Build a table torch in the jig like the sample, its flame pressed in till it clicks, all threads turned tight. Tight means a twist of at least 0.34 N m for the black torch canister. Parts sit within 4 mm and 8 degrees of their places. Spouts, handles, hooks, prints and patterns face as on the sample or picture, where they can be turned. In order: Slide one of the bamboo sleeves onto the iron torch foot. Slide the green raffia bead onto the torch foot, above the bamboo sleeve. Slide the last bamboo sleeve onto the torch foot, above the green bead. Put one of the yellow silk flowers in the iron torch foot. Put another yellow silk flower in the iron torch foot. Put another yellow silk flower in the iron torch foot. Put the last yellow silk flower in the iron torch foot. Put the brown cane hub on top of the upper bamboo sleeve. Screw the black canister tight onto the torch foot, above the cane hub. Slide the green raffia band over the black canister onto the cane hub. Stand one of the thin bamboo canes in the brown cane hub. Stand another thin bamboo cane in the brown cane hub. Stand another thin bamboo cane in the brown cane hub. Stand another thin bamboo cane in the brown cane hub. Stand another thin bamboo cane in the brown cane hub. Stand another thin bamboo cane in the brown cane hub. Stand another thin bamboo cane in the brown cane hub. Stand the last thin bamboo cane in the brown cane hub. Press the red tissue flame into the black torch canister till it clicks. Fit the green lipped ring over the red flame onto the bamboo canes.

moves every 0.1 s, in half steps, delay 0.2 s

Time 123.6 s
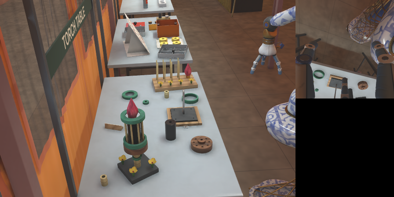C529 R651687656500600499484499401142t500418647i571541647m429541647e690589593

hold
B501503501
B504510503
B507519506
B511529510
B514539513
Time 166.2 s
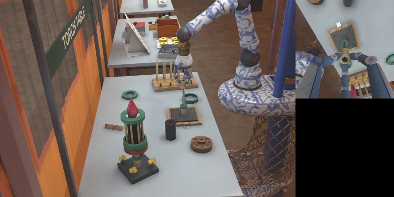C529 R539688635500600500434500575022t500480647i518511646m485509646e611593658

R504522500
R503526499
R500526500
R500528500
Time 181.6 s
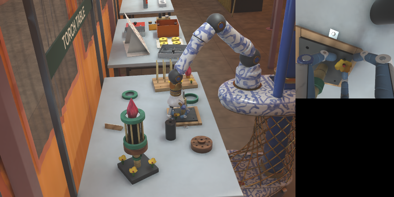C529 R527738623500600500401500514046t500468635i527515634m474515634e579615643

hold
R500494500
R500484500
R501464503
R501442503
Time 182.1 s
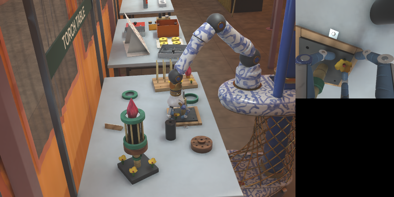C529 R527738623500600500401500514053t500466636i530517636m470518636e579615643

R501420506
R500402512502498501500
R501394517503496499500
R502392520501494498500
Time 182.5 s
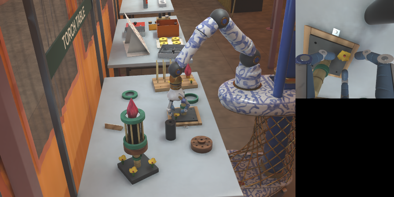C529 R527727623500600499401500514053t500466636i530517636m470518636e585609645

R500404523501494498500
R499422525501494498500
R499446532501492498500
R500470545501488498500
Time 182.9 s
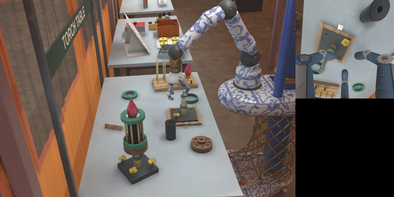C529 R527705627499600500401499510053t500466636i530517636m470518636e594601651

R499492566500482500500
R499512584500476500500
R498528598501472498500
R498536605501470498500
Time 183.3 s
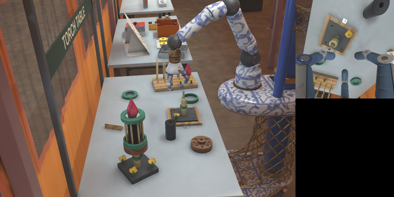C529 R527697636500600500400500501053t500466636i530517636m470518636e598598657

R499538608500470500500
R499536608502470501500
R499536608503468499500
R499536608503468499500
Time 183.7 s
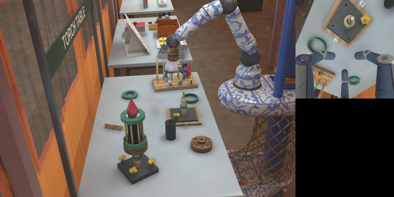C529 R527704658500600499402500480053t500466636i530517636m470518636e596598664

R497536607500470500500
R500536606500470500500
R498536605502468501500
R500536606503468499500
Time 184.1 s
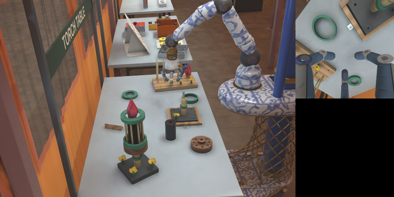C529 R526712680500600499409500459053t500466636i530517636m470518636e591600672

R499536608503470499500
R499536608502470501500
R498534598502472501500
R498528583500476500500
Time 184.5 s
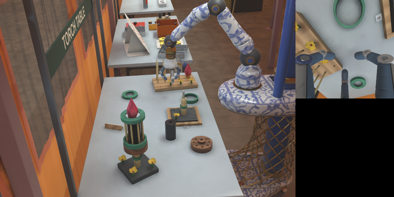C529 R526720703500600500421500439053t500466636i530517636m470518636e586605683

R499520563500482500500
R501514540502488501500
R501506522
R499502509
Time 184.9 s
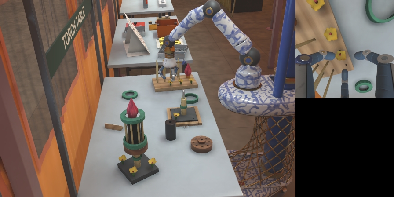C529 R525726720500600499433499426053t500466636i530517636m470518636e582611694

hold
hold
hold
R501506498t500502497i499499499m501499499
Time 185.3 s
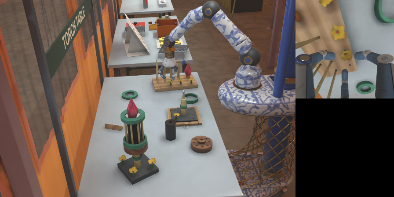C529 R525727723500600500434500425053t500466636i530517636m470518636e582612695

R502514497t500503498i496498499m504498499
R502526497t500501498i498499497m502499497
R504536498500498500500t500500501i498499500m502499500
R503540499t500502500i497498499m503498499
R500536500t500500499i500500499m500500499
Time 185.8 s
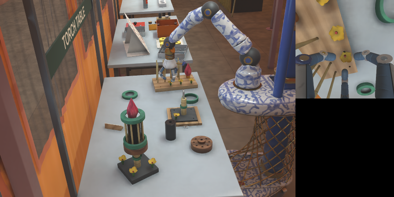C529 R525730723500600500434500425048t500468633i528516635m472516635e581613696

R498526499t500500501i499500499m501499499
R500518500t500499500i502501499m498501499
R500508500
Rt500500499
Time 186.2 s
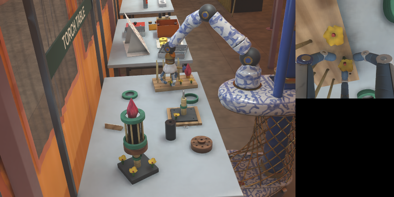C529 R526737723500600500435500424046t500468633i527515633m474515633e578616697

R500500500t500500499
hold
Rt500502500i498499500m502499500
Rt500504500i496498500m504497500
hold
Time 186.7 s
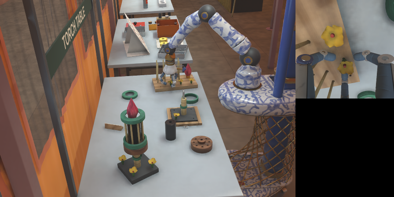C529 R526738723500600500435500424048t500468633i528516633m472516633e577617698

Ri495497500m505497500
Rt500504500i495497500m505498500
Rt500506500i495497500m505498500
Ri495497500m505497500
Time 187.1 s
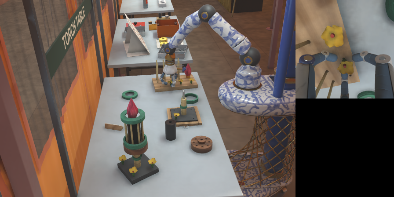C529 R526738723500600500435500424038t500472633i523513633m477513633e577617698

Rt500504500i495497500m505497500
Rt500503500i495497500m505497500
Rt500503500i495497500m505497500
Rt500504500i495497500m505497500
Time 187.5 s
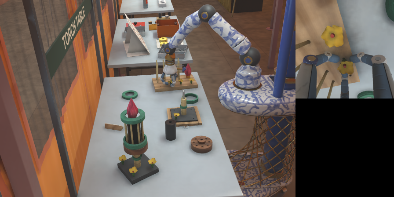C529 R526738723500600500435500424025t500478633i517510633m483510633e577617698

Rt500504500i495497500m505497500
Rt500505500i495497500m505497500
Rt500505499i495497499m505497499
Rt500505499i495497499m505497499
